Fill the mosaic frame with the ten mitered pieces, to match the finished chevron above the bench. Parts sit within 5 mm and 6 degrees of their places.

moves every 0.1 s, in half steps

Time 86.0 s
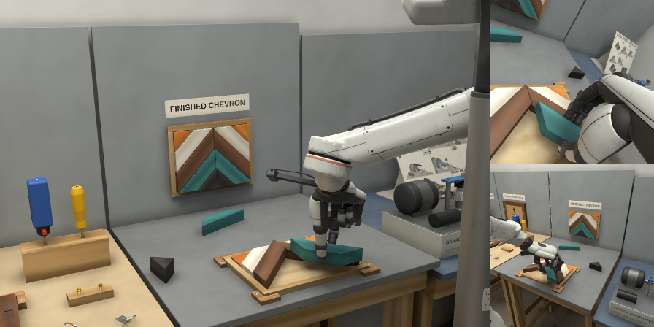C514 R542617524498599511535490593037t521536677i534595678m509595678r486560579l469560572e624527438

R490506508t500510498m500496498r500501500
R492502508
R498504504
R500506502
R502508500
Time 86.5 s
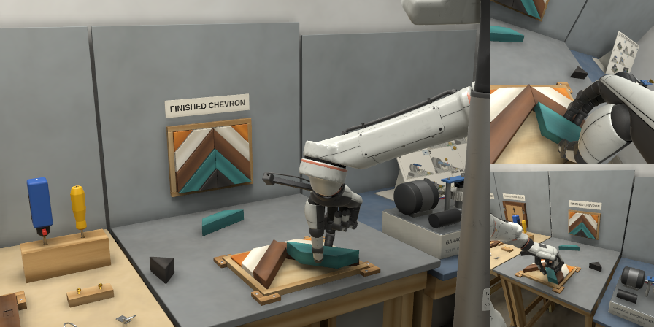C514 R540619525498599511535490593037t520537677i534595678m509595677r486561580l469560572e621527439

R502510500
R502508500
R502504500
hold
hold
R502500502t501505499i500497499m500498499
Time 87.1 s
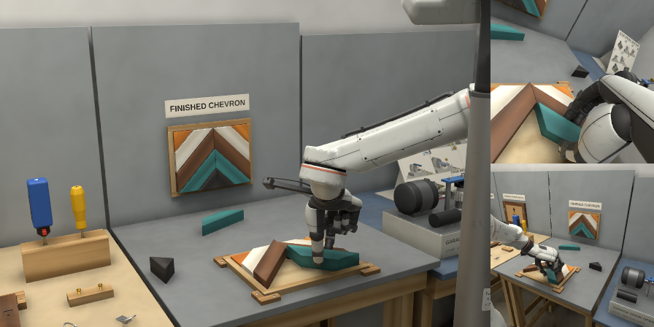C514 R540621525498599512535490593037t520536677i534595678m509595677r486561580l469560572e621527439

Rt500499500i500499500m500499500
R504498504i500501500m500501500
R504498506t500499500i500502500m500503500
R502498506t500499500i500503500m500503500
Rt500498500i500504500m500503500
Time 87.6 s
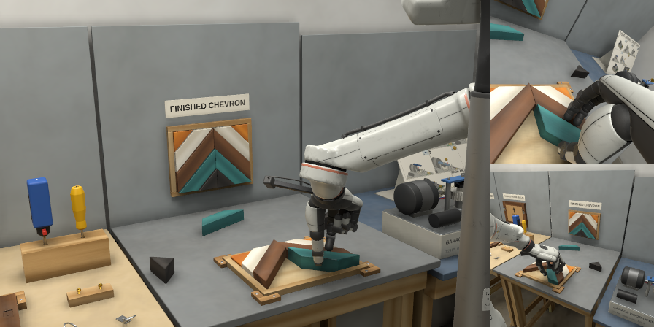C514 R540621526498599512535490593042t520534677i534596678m509597677r486561580l469560572e620527439

R502496498t501496500i500506500m500504501r500497504l501498504
R502492496r500495505l500498504
R500482496t501498500m500503501r500498508l501497508
R492472498498502498500r500499505l500499504
R470476500496502498500r500500504
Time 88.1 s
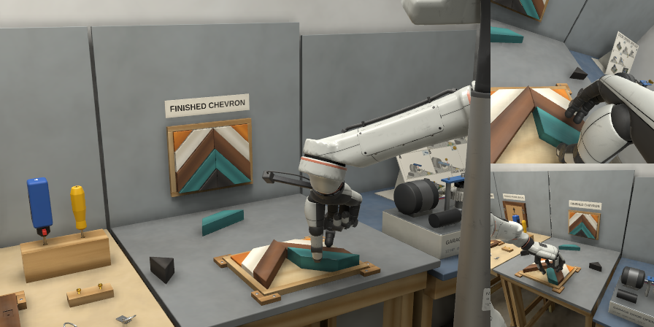C514 R540617526498599511536490593051t521530677i534602678m509602678r486557588l469557579e621527439

R444486501494502496500r500500503l501500502
R422496499492504494500r500500503l501500502
R410500499490504494500r500500503l501500502
R412504499490504496500r500500503l500500502
R424504499492502498500r500500503l500500502
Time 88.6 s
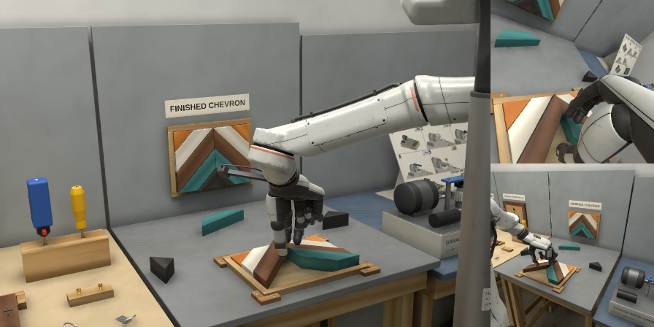C514 R519616525504600503538495592051t521530677i534602678m509602678r486557592l470557582e600527450

R450510499496502498500
R474518500498500500500l501499501
R490518500498500502500l501499501
R498510500
R502506500
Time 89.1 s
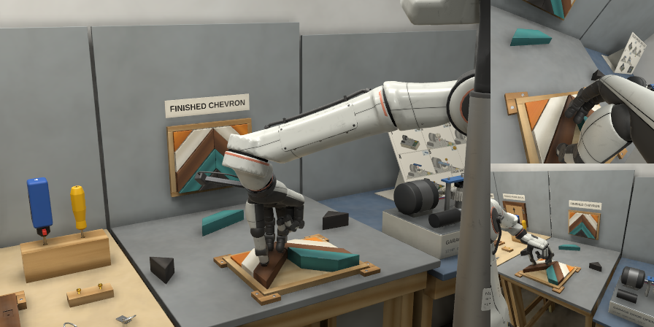C514 R511619525505600501539497592051t521530677i534602678m509602678r486557594l470556584e591528453

Rt500501500
R504504498
R504504496t501501500
R504504494
R506504494
